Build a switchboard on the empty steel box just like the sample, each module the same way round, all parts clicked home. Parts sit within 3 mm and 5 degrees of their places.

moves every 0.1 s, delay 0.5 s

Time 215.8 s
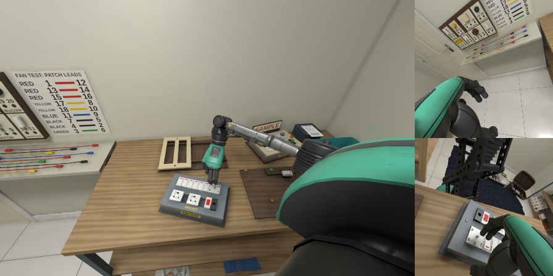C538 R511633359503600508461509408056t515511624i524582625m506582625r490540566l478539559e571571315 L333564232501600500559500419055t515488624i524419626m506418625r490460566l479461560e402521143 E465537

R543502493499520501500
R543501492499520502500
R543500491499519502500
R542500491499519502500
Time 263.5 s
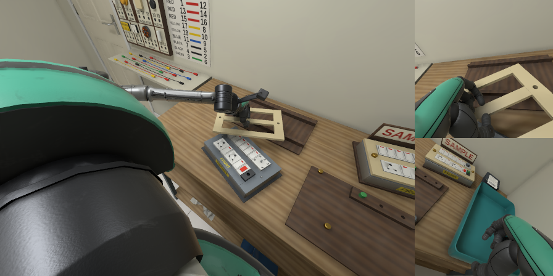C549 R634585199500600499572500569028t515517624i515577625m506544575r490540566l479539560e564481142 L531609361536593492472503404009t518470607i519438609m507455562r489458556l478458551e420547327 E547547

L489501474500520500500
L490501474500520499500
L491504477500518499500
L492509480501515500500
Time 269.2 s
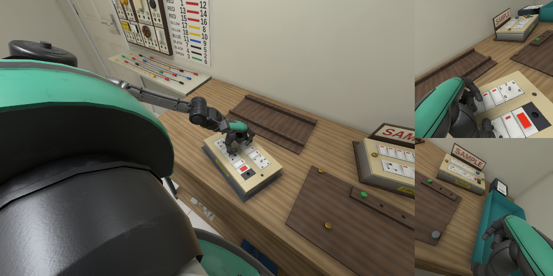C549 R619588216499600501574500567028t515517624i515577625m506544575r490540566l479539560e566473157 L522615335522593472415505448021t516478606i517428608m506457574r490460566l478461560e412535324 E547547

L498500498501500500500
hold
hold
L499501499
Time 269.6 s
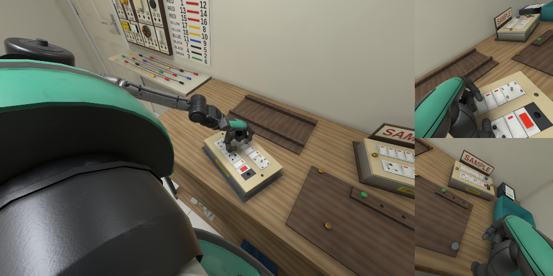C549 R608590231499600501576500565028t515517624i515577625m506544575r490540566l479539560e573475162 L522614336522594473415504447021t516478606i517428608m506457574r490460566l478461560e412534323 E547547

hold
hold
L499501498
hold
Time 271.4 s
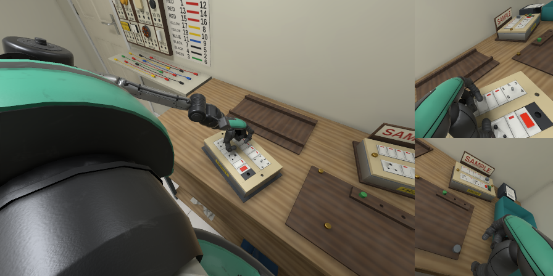C549 R607590231498600502576500565028t515517624i515577625m506544575r490540566l479539560e577487148 L521614336521594473415504447021t516478606i517428608m506457574r490460566l478461560e412534323 E547547

Re512544486
Re511544489
R499501498500500499500e511542493
R499500498e510539495
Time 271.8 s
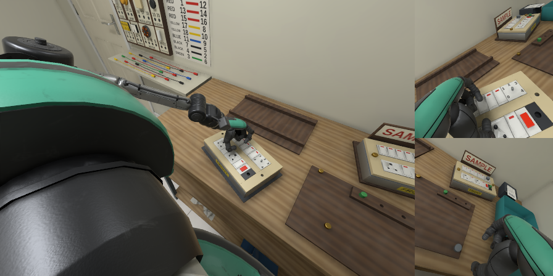C549 R607590231497600501576502565028t515517624i515577625m506544575r490540566l479539560e578495140 L521614336521594473415504447021t516478606i517428608m506457574r490460566l478461560e412534323 E547547

Re509537496
R498500498501500499500e508534499
Re508531500
R497500499500500499500
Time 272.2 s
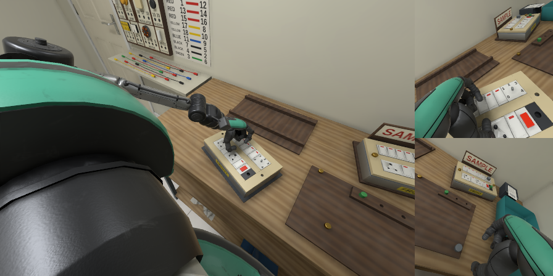C549 R607590231496600501576502565028t515517624i515577625m506544575r490540566l479539560e579510133 L521614336521594473415504447021t516478606i517428608m506457574r490460566l478461560e412534323 E547547

Re511525505
Re510525504
Re509524503
hold
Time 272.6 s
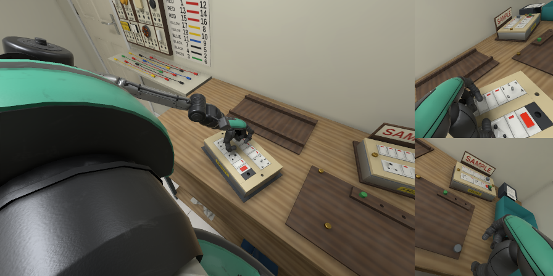C549 R608590231497600502576501564028t515517624i515577625m506544575r490540566l479539560e578518129 L521614336521594473415504447021t516478606i517428608m506457574r490460566l478461560e412534323 E547547

Re510516505
Re510517505
R495500501
R493502505 L498500498
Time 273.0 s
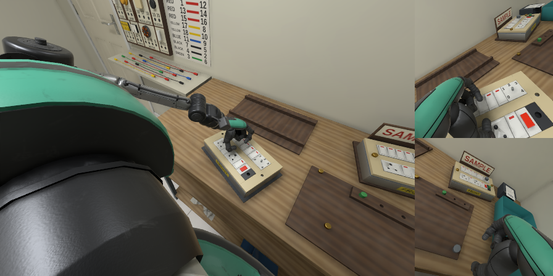C549 R608590231498600501577501564028t515517624i515577625m506544575r490540566l479539560e578523128 L521614336521594473415504447021t516478606i517428608m506457574r490460566l478461560e412534323 E547547

R490502513 L498497499
R485503525501500500500 L498496499
R482504535501501500500 L499496500
R479505543501501501500e545521554 L498497500501500501500
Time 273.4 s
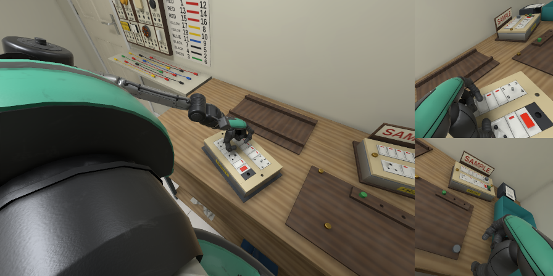C549 R608590231498600501577501564028t515517624i515577625m506544575r490540566l479539560e578528128 L521614336521594473415504447021t516478606i517428608m506457574r490460566l478461560e412534323 E547547

R480505548501502501500 L497498501
R480505550501503500500 L496499502501500501500
R478506551501503500500 L495500505501500501500
R476506551501502501500 L494501506502499502500
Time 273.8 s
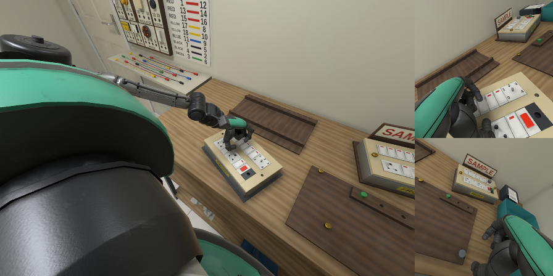C549 R603591241498600502577500564028t515517624i515577625m506544575r490540566l479539560e587532136 L521612336521594473415504447021t516478606i517428608m506457574r490460566l478461560e411533323 E547547

R473505550501502501500e515514571 L493501507503499502500
R470505547502502500500 L490500510504500503500
R466505544502502500500 L487500515504500504500
R461506541501502501500 L486501517505499504500
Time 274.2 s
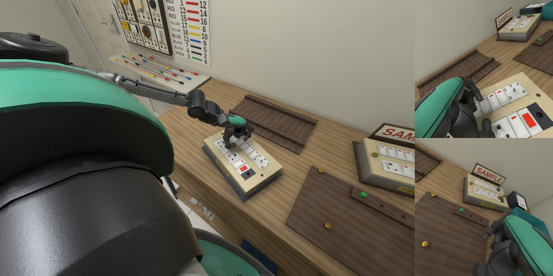C549 R594593261497600503579501561028t515517624i515577625m506544575r490540566l479539560e601540160 L520611338520595474415504447021t516478606i517428608m506457574r490460566l478461560e411531323 E547547

R457506538501502501500e490511561 L486501518505499504500
R454506534e486505559 L486501518506499505500
R452505530502502500500e483503555 L486501518506499505500
R450505526e478506551 L488501515505500504500
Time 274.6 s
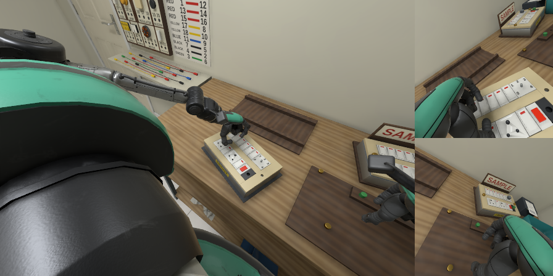C549 R584595279496600505580500559028t515517624i515577625m506544575r490540566l479539560e605544181 L517611342516596478415503447021t516478606i517428608m506457574r490460566l478461560e410530322 E547547

R449504524501502501500e474508548 L490500512503500503500
R451504522501502501500e472508542 L493500508503500502500
R455505519e473508536 L493502506
R464505516 L494502505502500501500
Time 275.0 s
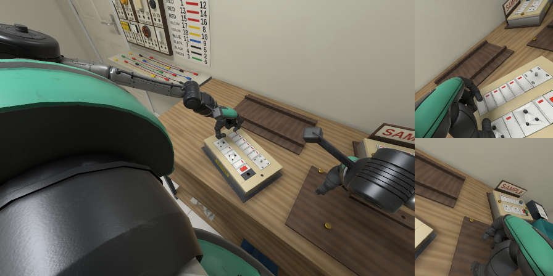C549 R567597295495600506582501557028t515517624i515577625m506544575r490540566l479539560e602548205 L512611350510598485416501446021t516478606i517428608m506457574r490460566l478461560e410528322 E547547

R472508512501501500500 L495503504502499501500
R480512508 L497502502
R486519505 L498504501501500501500
R493520502 L498505500
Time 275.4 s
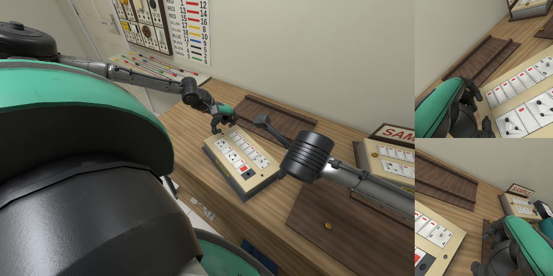C549 R545599306494600508584501555028t515517624i515577625m506544575r490540566l479539560e588552229 L508611355506599490416500446021t516478606i517428608m506457574r490460566l478461560e409527321 E547547

R497518500 L498505500
R499512499 L497504500
hold
hold
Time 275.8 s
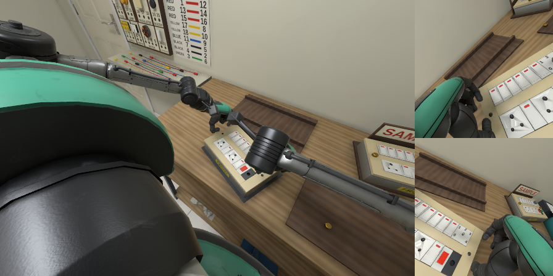C549 R536604310494600508584501554028t515517624i515577625m506544575r490540566l479539560e581555236 L507612357505600492416500446021t516478606i517428608m506457574r490460566l478461560e409527321 E547547

hold
hold
hold
hold
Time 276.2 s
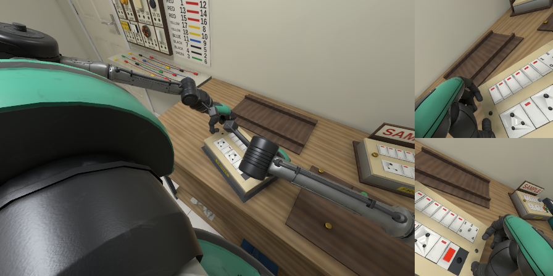C549 R536608311494599508584500554028t515517624i515577625m506544575r490540566l479539560e580557236 L507614358504600492416499446021t516478606i517428608m506457574r490460566l478461560e410528321 E547547

R499501500
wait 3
R504507498 L499507500501500500500
R507514498500501499500e504501495 L499514501502500499500
R506517498 L499517500
R502515499 L499515499
R500514499 L499513499
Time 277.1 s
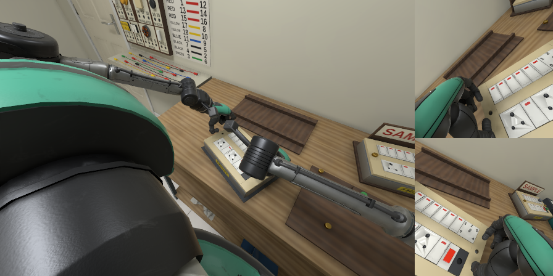C549 R536609311494599508584500554028t515517624i515577625m506544575r490540566l479539560e580557236 L507614358504600492416499446021t516478606i517428608m506457574r490460566l478461560e410528321 E547547

R499512499 L499512498
R499511498 L499511498
R499514499 L498514498i499500500
R500514499
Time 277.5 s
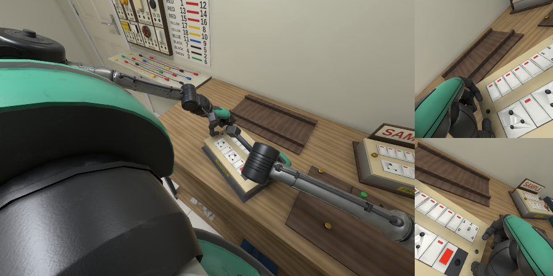C549 R538614311495600508585500553028t515517624i515577625m506544575r490540566l479539560e580559234 L507619358505600493416501446021t516478606i517428608m506457574r490460566l478461560e411531322 E547547

L499513499t501499501i500502500
R500514500t500500501 L499513499t501495501i501507499m500500498r500500497l501499498
Rt500507500i500493500m500500498r500500498l500500499 Lt502490499i502511497m500500497
Rt501513498i501487498m500500497r500500497l501500497 L499511500t502489499i502511497m500500497r500500497l501499497
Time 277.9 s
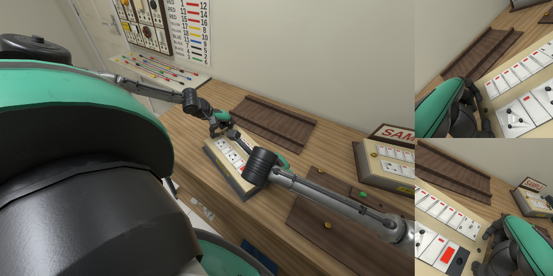C549 R538616312495599509585499553028t515517624i515578625m506544575r490540566l479539560e581560235 L507621359506600494416501446021t516478605i517428607m506457574r490460566l478461560e412533324 E547547

Rt501515498i502484498m500500497 L500504500t502492500i500505499m500500497r500500497l501500497
Rt501513498i501486498m500500497r500500497l501500497 L501494501t501504503i498491503m500500502r500500502l500500502
Rt501506500i500498500m500500497r500500497l501500497 L501481502t501509505i498490504r500500502l500501502
Rt501496501i498512502m500500502r500500502l500500502 L501481501t500509503l500500503
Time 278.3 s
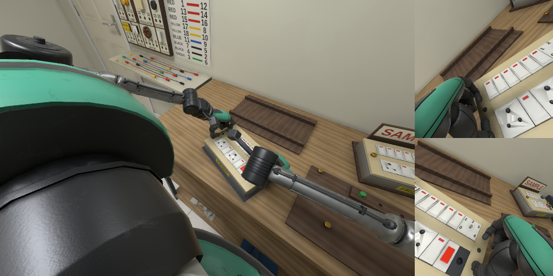C549 R538616312495599509585499553028t515518624i515578625m506544575r490540566l479539560e581560235 L507622359505600494416501446018t515476604i517431606m506457573r490460565l479461559e412533324 E547547

Rt502496501i499513502m500499503r500500502 L500491499t500503501m500500502r500500502
Rt502496501i498514502 Li500499500l500500501
Rt502496501i498515501m500500502r500500502
R500501501500500500500i498516501l500500501 L500502500
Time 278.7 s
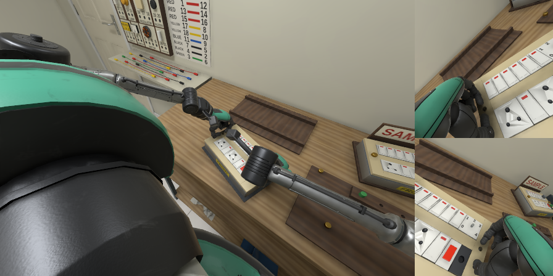C549 R537616311494599508584501554018t514521623i516564623m506544571r491540563l479539556e581560235 L507620359505600493416500446013t517473605i518433606m506457571r490460563l479461558e412532323 E547547

Ri498517501m500501501
Ri499513501
Rt499501500i500501501
R499503498i500500501
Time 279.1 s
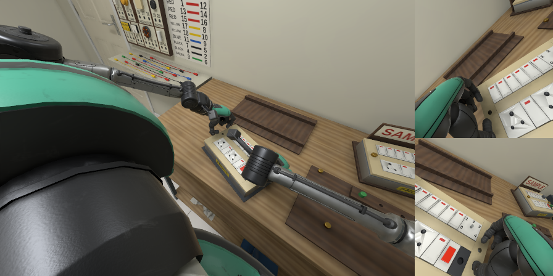C549 R538616312494599509585501553023t514518624i516569624m506543573r491540564l479539559e581560235 L507616359505600493416501446021t517478607i517429608m506457574r490460566l479461560e410529323 E547547

Ri500498500 L498500498
Rt500501500i501496500 L498495499
Ri501496500 L498489499
Ri501495500 L498484499500500500500
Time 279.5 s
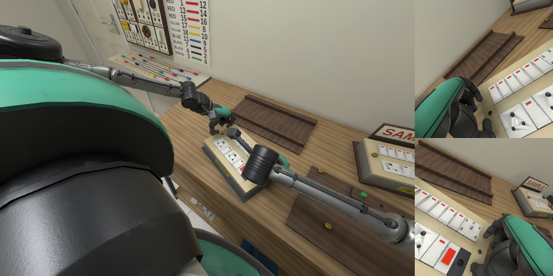C549 R538616311494599509585501553033t516515625i514582625m506544574r491540566l479539560e580560234 L507616358505600493416501446021t517478607i517428608m506457574r490460566l479461560e410529322 E547547

Ri501495500 L498484499
Ri500494500 L499490499
hold
Ri500493499
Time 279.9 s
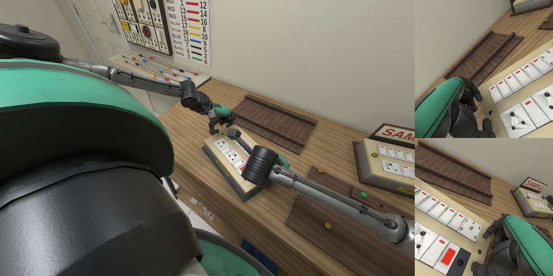C549 R538616311494599509585500553031t515516625i515581626m506544574r491540566l479539560e580560234 L507613358505600493416501446021t517478607i517428608m506457574r490460566l479461560e409527321 E547547

Ri501492499
hold
hold
L498501499
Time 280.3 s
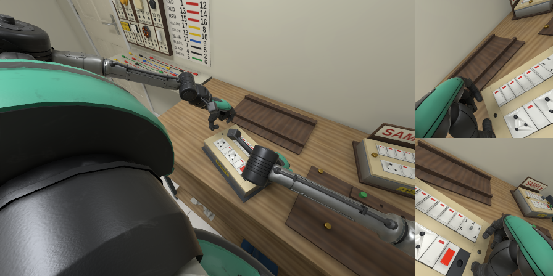C549 R538616312494599509585500553030t515516625i515580626m506544574r491540566l479539560e580560234 L507609358505600493416501446021t517478607i517428608m506457574r490460566l479461560e409525320 E547547

hold
Ri500499500
L498501499
Rt500499500i499500500
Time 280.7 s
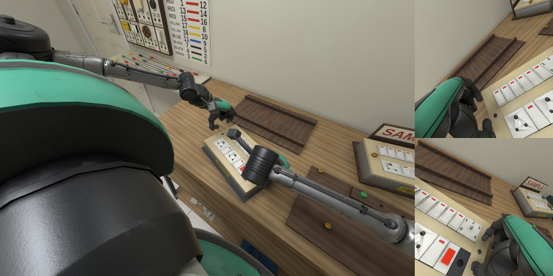C549 R538616311494599509585500553026t515517624i516574625m506544574r491540566l479539560e580560234 L507609358505600493416501446021t517478607i517428608m506457574r490460566l479461560e409525321 E547547

Ri499501500
Li500499502
Ri500502500 Lt501504507i500493510m500499510
Rt500498500 Lt500515516i501481517m499491530
Ri499502501 Lt500526516i505472514m499464547
Ri499503501 Lt500529508i505477506m500442539
Rt500498500 Lt499519501i506490500m501453519
Rt501500500 Lt498509499i503495499m501471503
Rt500501500i499503500 Li502497499m501488499
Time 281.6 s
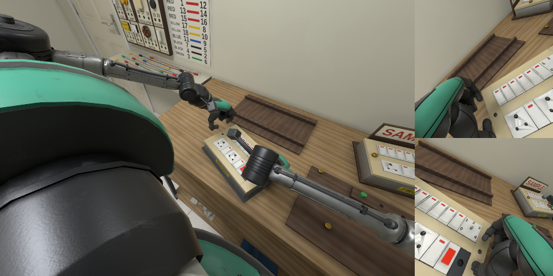C549 R538616311494599509585500553026t515518624i515575625m506544574r491540566l479539560e580560234 L506609358505600493416501446026t517481611i516423615m506457580r490460566l479461560e409525320 E547547

Ri499504500
Li500501500m501500500
R500498499 Lt500495501i500509501m500508500
R500490499i500505500 Lt500489501i500515501m500513500
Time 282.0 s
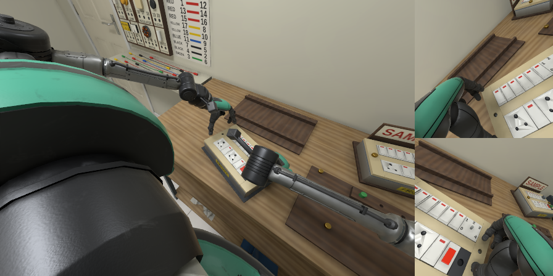C549 R538616311494599509585500553028t515516624i515575625m506544574r491540566l479539560e580560234 L506609358505600493416501446093t517509624i522397625m505406626r490460566l479461560e409525320 E547547

R500479499i500502500 L499499499t500488501i500514500m500512500
R501468497i500499500 L499495498t500487500i500512500m500512500
R507465493i500497500e512484496 L500494497t500488500i500512500m500512500
R515468488499499500500e517483490 L501495496t500488500i500513500m500512500
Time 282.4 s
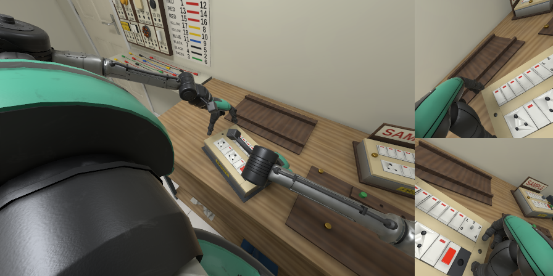C549 R538616311494599509584500554028t515517624i515575625m506544574r491540566l479539560e580560234 L506609358505600493416501446096t515512623i524396625m507395625r490460566l479461560e409525320 E547547

R525477482e523486480 L504498492500501500500t500488500i500512500m500512500
R533486477499498499500 L509499487500502500500t500489500i500505500m500510500
R539493473499498499500 L516501479500503500500t500491500i500504500m500505500
R542494471499498499500 L522501471501503500500t500497500m500503500
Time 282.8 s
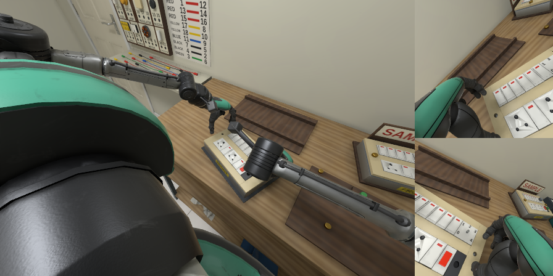C549 R538606311494599509585501553029t515517624i515579625m506544574r491540566l479539560e583555234 L507608358505600493416501446070t515497624i523414625m506412625r490460566l479461560e408524320 E547547

R544494469498498499500e526490453 L528502463501504500500t500501500i501500500m499500500
R545494468498498499500e523488450 L533502458501505500500t500491498i500505499m500506499r500500499l500500499
R545494469499498500500e519488448 L536502456501505500500t500498500i500501500m500501500r500500501l501500500
R544494469499498500500e514490447 L536502455501505500500t500491498i499505499m500504499r500500499l500500499
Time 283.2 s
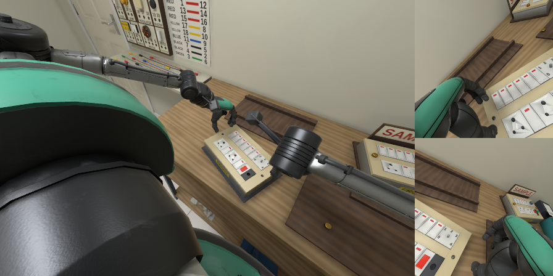C549 R548598305494600508584501555028t515517624i515577625m506544574r491540566l479539560e590552227 L509607355505600493415500447044t515484624i523426625m506425625r490460566l479461560e409525320 E547547

R544494468499498499500e509490448 L536503455501506500500t500503501i500498501m500498501r500500501l500500501
R543494466498498499500e505489448 L536502455501506500500
R541495464498498499500e501488448 L536503455501505500500
R539494462499498499500 L536502455502505500500i500499500m500499500
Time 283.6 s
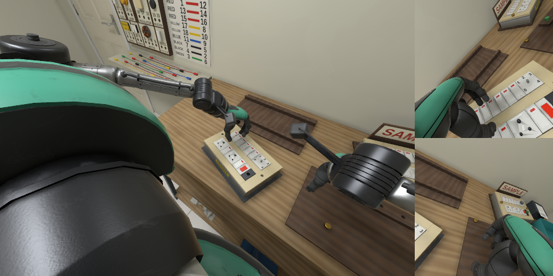C549 R566595293495600506582501557028t515517624i515577625m506544574r491540566l479539560e601548208 L520607342504600493412501452037t515480624i524428625m506428625r490460566l478461560e413534324 E547547

R537494460499498499500 L536503455501506500500
R535495457499498500500 L536503454501506500500
R532495455499498500500 L536502454501506500500
R529494453499498499500 L536502454501505500500e558523490
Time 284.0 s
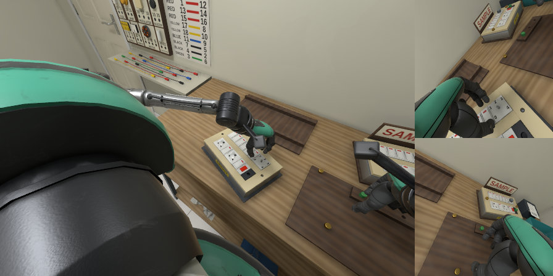C549 R584592280495600504580501560028t515517624i515577625m506544574r491540566l479539560e606543185 L536608324503600494409501459033t515477624i524429626m506429625r490460566l478461560e425553328 E547547

R527495451 L536502455501505500500
R525495450499499499500 L536502455501505500500
R524495450499498500500 L536502455501506500500
R524495450499498500500 L536502455501506500500
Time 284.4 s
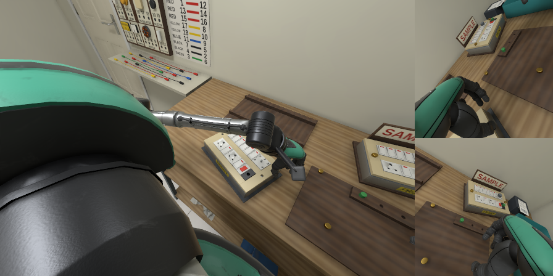C549 R600590264496600503578501562028t515517624i515577625m506544574r491540566l479539560e602538161 L551609306503600495406501467036t515478625i524428626m506428625r490460567l478461560e444570327 E547547

R524495449499498500500 L536503455501506500500
R524495449499498499500e474495480 L536502455501505499500
R524495449 L536502455501505499500
R524495450500498500500 L536502455501505500500e544493472
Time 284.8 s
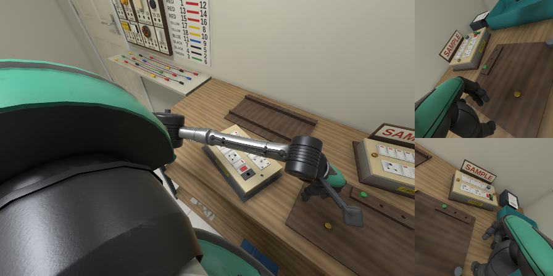C549 R612587244497600501577501564028t515517624i515577625m506544574r491540566l479539560e590533139 L567610288501600496404500474036t515479625i524428626m506428625r490460567l478461560e466578322 E547547

R522496453499498500500 L536503455500506500500e542490470
R519496459499498499500 L535502456500506499500e541483473
R514498468 L531502461500505499500e538475480
R510499478 L525502469500503499500e534470486
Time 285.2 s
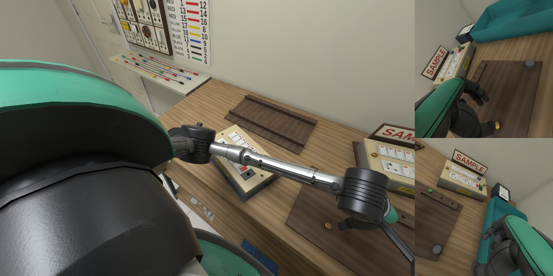C549 R623584221498600500575502567028t515517624i515577625m506544574r491540566l479539560e570527122 L584610268501600498402500482036t515479625i524428626m506428625r490460567l478461560e491581309 E547547

R505499488 L520505476500502499500e526473489
R501499494 L515509481500502500500e519480489
L509516487499502500500e512487492
L505522493e506495494
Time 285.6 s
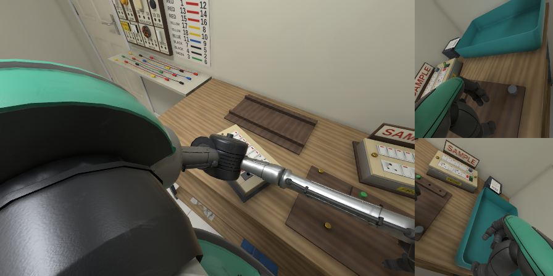C549 R632582205498600499573502568028t515517624i515577625m506544574r491540566l479539560e562526118 L597611252500600499401500490036t515479625i524428626m506428625r490460567l478461560e504578300 E547547

L501523498e501501495
L499520499
L498513500
L498507500
